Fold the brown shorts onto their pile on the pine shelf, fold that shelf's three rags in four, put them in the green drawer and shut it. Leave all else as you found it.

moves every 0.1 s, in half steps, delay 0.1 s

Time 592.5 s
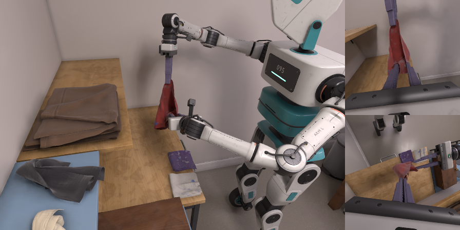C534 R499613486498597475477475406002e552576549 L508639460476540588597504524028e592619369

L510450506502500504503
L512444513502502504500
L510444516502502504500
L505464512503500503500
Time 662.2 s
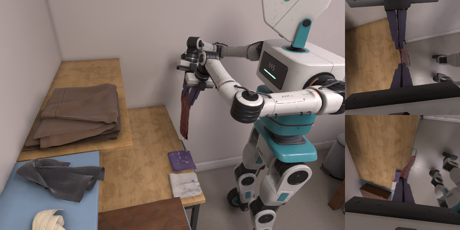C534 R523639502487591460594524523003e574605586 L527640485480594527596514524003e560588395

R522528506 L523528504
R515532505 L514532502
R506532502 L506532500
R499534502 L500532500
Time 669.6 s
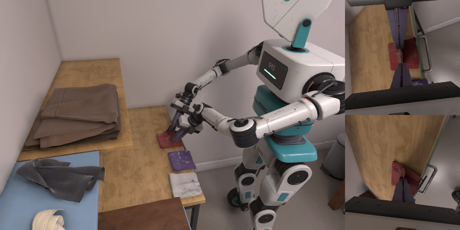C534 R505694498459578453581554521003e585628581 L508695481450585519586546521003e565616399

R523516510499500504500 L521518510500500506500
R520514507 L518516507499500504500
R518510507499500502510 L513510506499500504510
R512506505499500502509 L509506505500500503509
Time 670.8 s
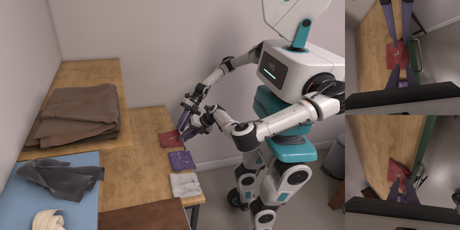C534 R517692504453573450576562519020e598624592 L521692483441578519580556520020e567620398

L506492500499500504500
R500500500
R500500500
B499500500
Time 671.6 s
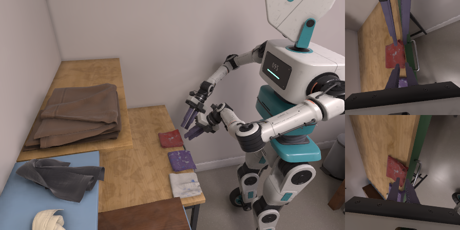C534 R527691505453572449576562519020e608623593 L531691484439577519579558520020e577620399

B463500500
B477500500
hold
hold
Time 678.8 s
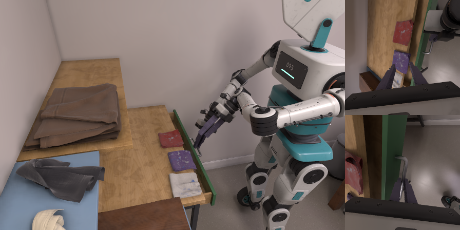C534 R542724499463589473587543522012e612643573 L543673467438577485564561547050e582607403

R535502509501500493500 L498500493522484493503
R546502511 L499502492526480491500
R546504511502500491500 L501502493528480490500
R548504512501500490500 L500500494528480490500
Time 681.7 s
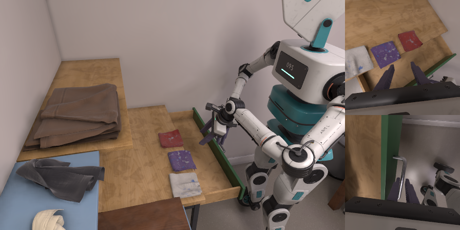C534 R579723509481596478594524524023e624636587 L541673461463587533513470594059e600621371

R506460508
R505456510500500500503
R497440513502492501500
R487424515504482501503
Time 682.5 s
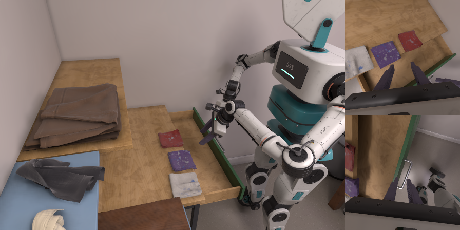C534 R575696513484596479587524544030e618623595 L541673461462587533513470594059e600621371

R470470495506474502500
R466472494506474502500
R461472493509474502500
R458474493509474502504
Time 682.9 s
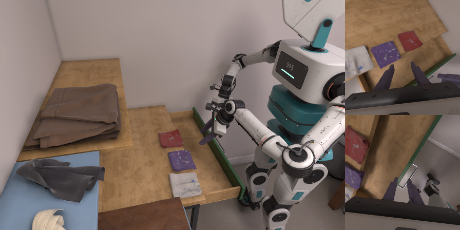C534 R568689512486597481576523561034e611623591 L541673461462587533513470594059e600621371

R454478492506474502500
R451482492506474502500
R451484492507474504500
R450486491507474504505
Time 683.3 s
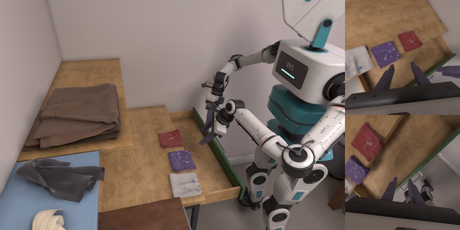C534 R559685510488598483563521575038e605623588 L541673461462587533513470594059e600621371

R450488491507474504500
R451492492506474502500
R451496492506476502500
R450498491507476504500
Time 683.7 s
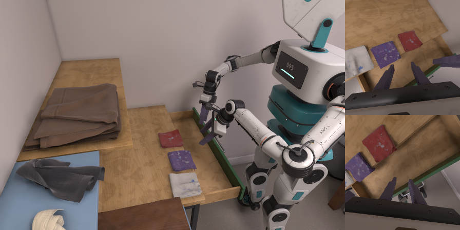C534 R546683508490598486545517588043e595622580 L541673461462587533513470594059e600621371

R448500487507474504500
R448500484507474504503
R446502480506474502500
R446504477506474502500
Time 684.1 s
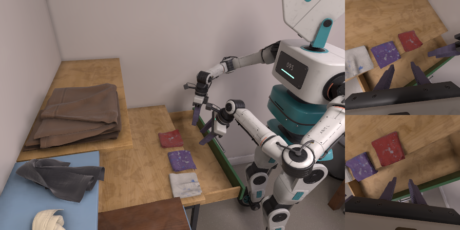C534 R535683505490599490526513596043e587621571 L541673461462587533513470594059e600621371

R446504477506474505500
R446504474506474505500
R446506474507474504500
R446506474507474504500
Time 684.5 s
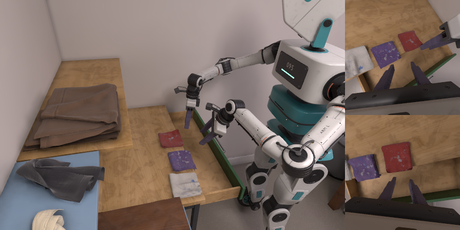C534 R524684500490599492508509599046e582620563 L541673461462587533513470594059e600621371

R447508475507474504500
R449508477506474505500
R450514478505476504500
R452522482506480502500
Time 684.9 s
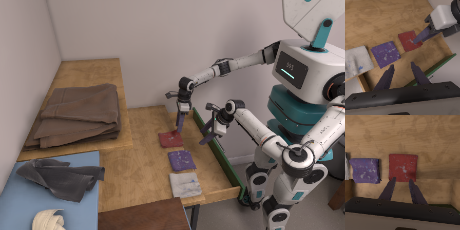C534 R511687494490599495486503599046e574617547 L541673461462587533513470594059e600621371

R456544483505484504500
R461560484505486504500
R478550492
R491526498
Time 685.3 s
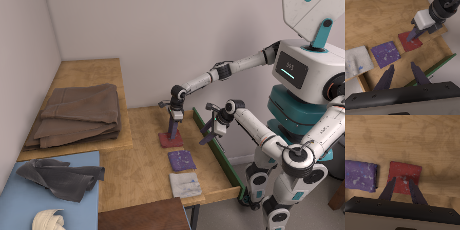C534 R503697491489599498476500597046e573617534 L541673461462587533513470594059e600621371

R499518502499500502500
R500518500
R500518500
R500514500
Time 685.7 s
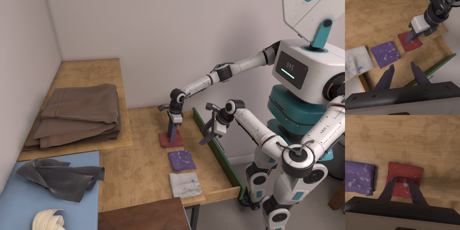C534 R503700491488599497476500597046e573618533 L541673461462587533513470594059e600621371

R500508500
hold
hold
R501502498
hold
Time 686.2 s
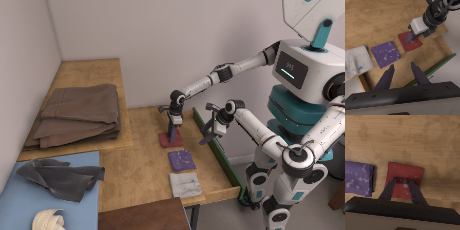C534 R503702491488599497476500597046e573619532 L541673461462587533513470594059e600621371

R502502501
R506500502
R509500505
R509502505
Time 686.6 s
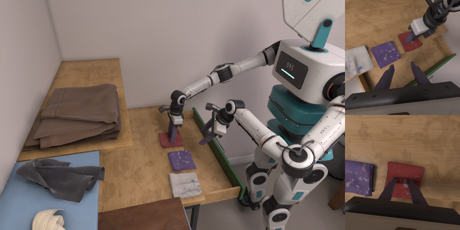C534 R504702492488599497476500597046e574619534 L541673461462587533513470594059e600621371

R509502505
R510500504
R512500505
R512500505
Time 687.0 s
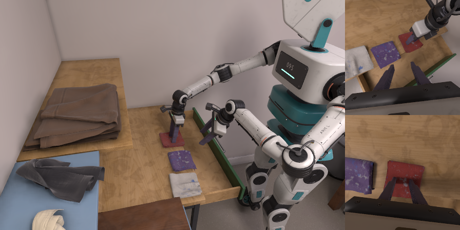C534 R507702492488599497476500597046e574620537 L541673461462587533513470594059e600621371

R512500505
R509500505
R507500504
R506502502
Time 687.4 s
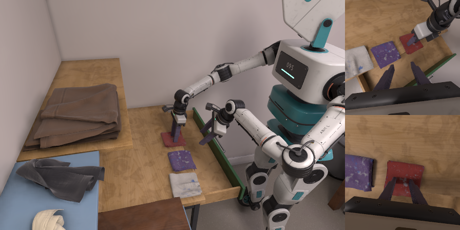C534 R509702493488599497476500597046e575621540 L541673461462587533513470594059e600621371

hold
R502500501
hold
hold
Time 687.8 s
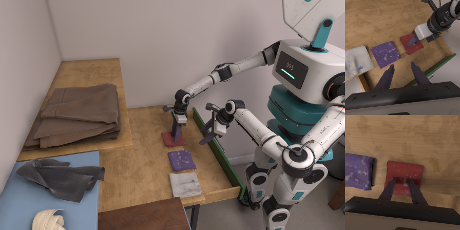C534 R509702494488599497476500597046e575621541 L541673461462587533513470594059e600621371

hold
R500490500 L498502511508494497503
R500480500 L496504523515490495504
R498476499 L496506526518488494500
R499476502 L496506526518488494506
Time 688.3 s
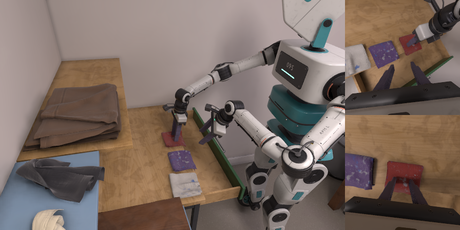C534 R509699494488599497476500597046e575620542 L540674464463585537508463593063e601624373

R496470510 L493510526518488494500
R496464520 L493512526518488494500
R493462526 L493514526518488494500
R493464526 L492516525518486494503
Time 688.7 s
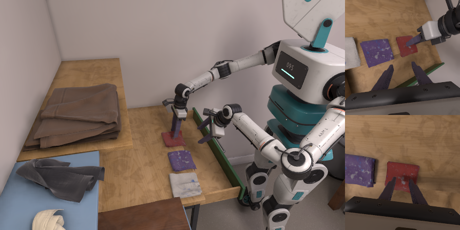C534 R508692497488599497476500597046e574617547 L539676470463581545497450587065e602628375

R493466526 L492520525518486494500
R492468530 L492522525518488494500
R492472530500500500500 L490522523518488494500
R491476532500500503500 L489524525518488494503
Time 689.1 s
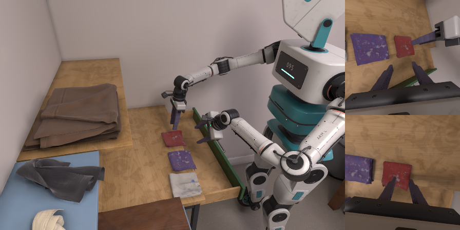C534 R507685503488599497476500597046e574614552 L537680475462576553486439578068e605634378

R492476533499500504500 L489526525520488496500e512520513
R492476533499500504496 L487526524520488496500
R491478535 L487528524518488494500
R491478535500500503494 L489530525518486494503
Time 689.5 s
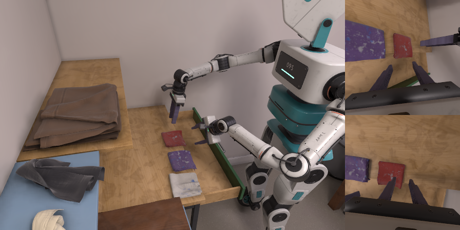C534 R505680510485599496476500597046e576612558 L535686480460570560477429567071e608639381

R491478537499500504500 L487530524517486496500
R491480537499500504500 L485530524517488496504
R490480539499500504500 L483534522514490496500
R490482539499500504496 L482540521511492496507
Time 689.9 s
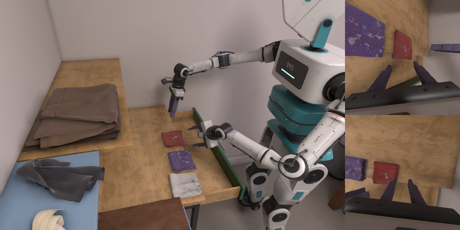C534 R503675518482598496476500597040e578610564 L532693486457563564468423555078e610644387

R490482542 L474546520
R491484540500500503500 L465546519
R490486542499500504500 L454532526
R490486545499500504496 L452518530
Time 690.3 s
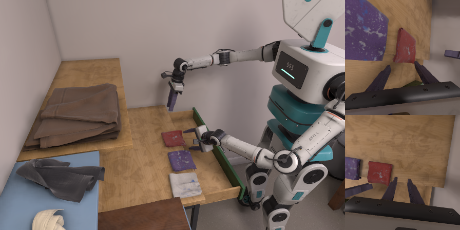C534 R501671527479598495476500597036e580608570 L525703491456562565466421551085e606644397

R489488546499500504500 L466508524
R489490546499500504500 L483504514
R491492547499500504500 L489500509
R490492545 L491498511
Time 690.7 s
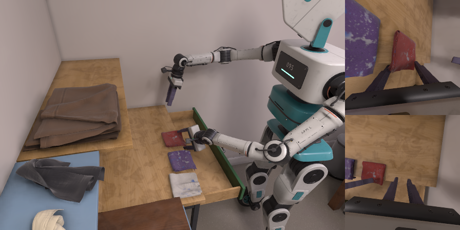C534 R499669538476597494476500597032e583607575 L519704495456562565466421551085e603642404

R494496529
R498500509499500502497
L500500500
hold
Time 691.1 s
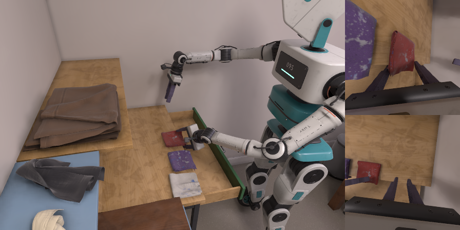C534 R497668543475597493476500597032e584606576 L518704496456562565466421551085e602641405

R500500500501500498497
hold
hold
hold
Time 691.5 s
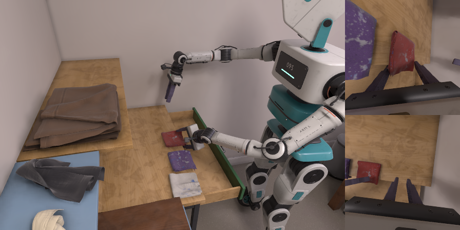C534 R498668543475597494476500597029e583606576 L518704497456562565466421551085e602641406

L503498500500500500495
L506494500500500500487
L508492497
L510492495500500500478
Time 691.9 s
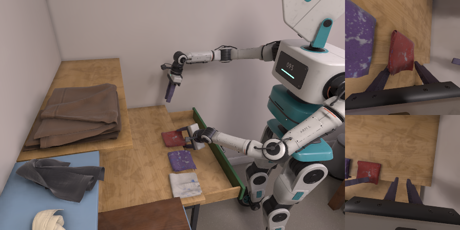C534 R498668543475597494476500597029e583606576 L519703496456562565466421551085e603642404

L510492495
L508492497500500500483
L505494497e498496487
L504494495500500500491
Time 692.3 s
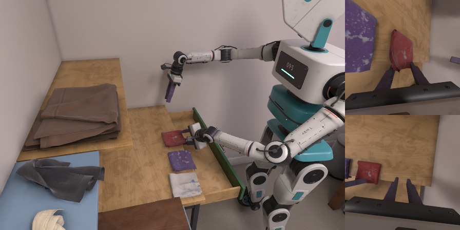C534 R498668543475597494476500597029e583606576 L520702495456562565466421551054e603642401

L502492494
L501492496501500498493
L500494494
L498494493500500500494
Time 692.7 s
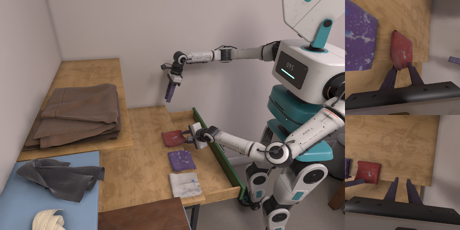C534 R498668542475597494476500597029e583606576 L521700494456562565465421551038e603641399

hold
L498498496
hold
hold
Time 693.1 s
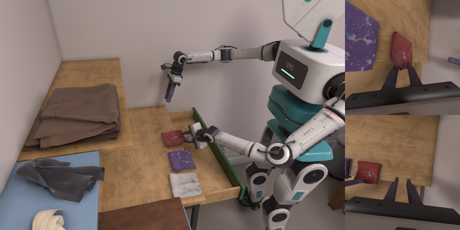C534 R498668543475597494476500597029e583606576 L521700493456562565465421551032e603641398

hold
L497502500500500500494
L494504498500500500487
L495504496
L498504496500500500480
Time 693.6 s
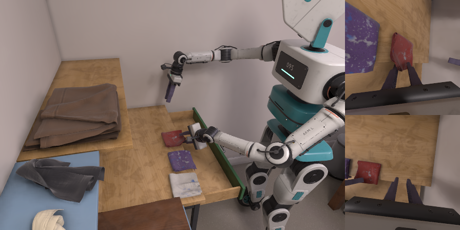C534 R498668543475597494476500597029e583606576 L520700493456562565465421551019e603641399

L501506496
L503506497500500500496
L503506497
L503506497500500500495
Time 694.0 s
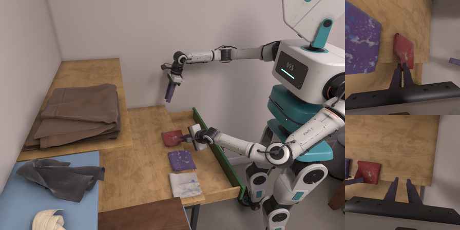C534 R498668543475597494476500597029e583606576 L520701492456562565465421551006e603641398

L503504497
L504504495
hold
hold
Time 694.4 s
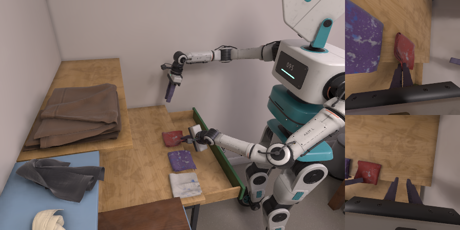C534 R498668543475597494476500597029e583606576 L521702491456561565466421551004e604642398

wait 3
L503488503498500499500
L508472507497500497500
L509466508
L509468511497500497500
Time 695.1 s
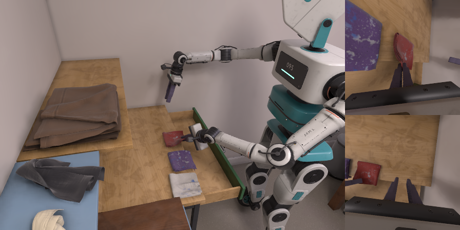C534 R498668543475597494476500597029e583606576 L522698492456563565465422552004e604641397

L511472512
L512474516496502499500
L514478517496504499500
L514480520497504497500
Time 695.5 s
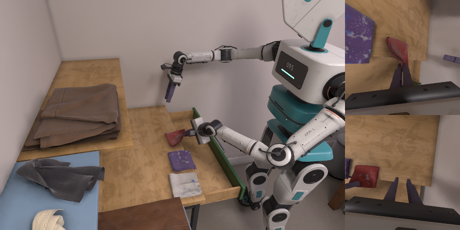C534 R498668543475597494476500597029e583606576 L524692495458565563464424554004e603640397

L516482522495504496500
L517482526495504496500
L519486530495504496500
L518490529494504498500
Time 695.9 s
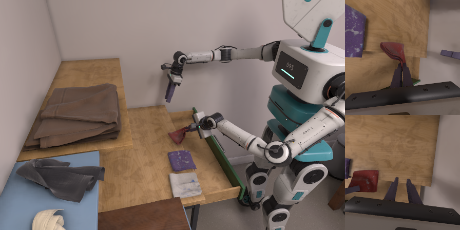C534 R498668543475597494476500597029e583606576 L528688500461568562464427558004e601639400

L517492526494504498500
L519496527495504496500
L520502526495504496500
L519508524494506498500
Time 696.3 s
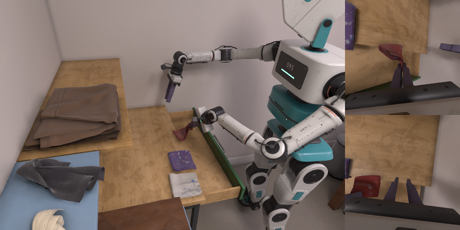C534 R498668542475597494476500597029e583606576 L532687506465571561464430561004e599638405

L517512523493506496500
L517514526493506496500
L517518526494504498500
L517518523494504498500
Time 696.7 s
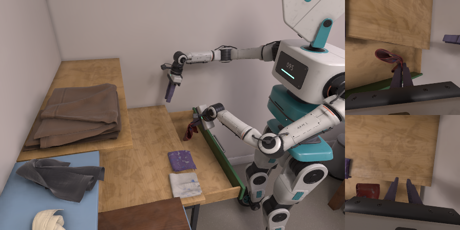C534 R498668542475597494476500597029e583606576 L536689511469575559465433566004e598638409

L512512513
hold
hold
hold
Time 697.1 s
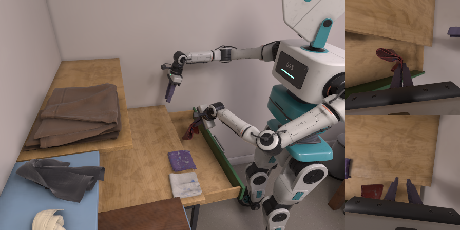C534 R498668542475597494476500597029e583606576 L538692514470576557465436568004e598638412

hold
hold
hold
hold
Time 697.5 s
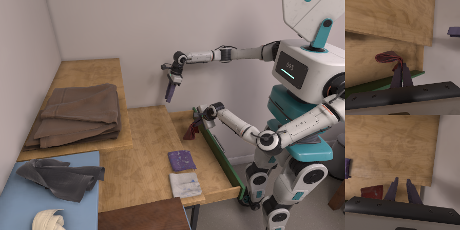C534 R498668543475597494476500597029e583606576 L538692514470576557465435568004e598638412

hold
hold
hold
hold
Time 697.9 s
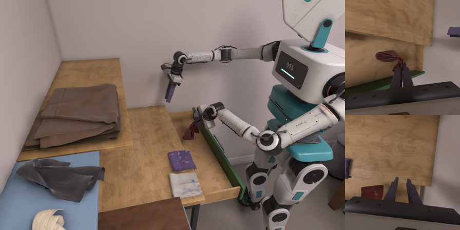C534 R498668543475597494476500597029e583606576 L538692514470576557465435568004e598638412

hold
hold
hold
hold
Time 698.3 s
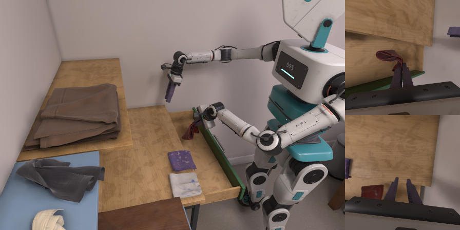C534 R498668543475597494476500597029e583606576 L538692514470576557465435568004e598638412

hold
hold
hold
hold
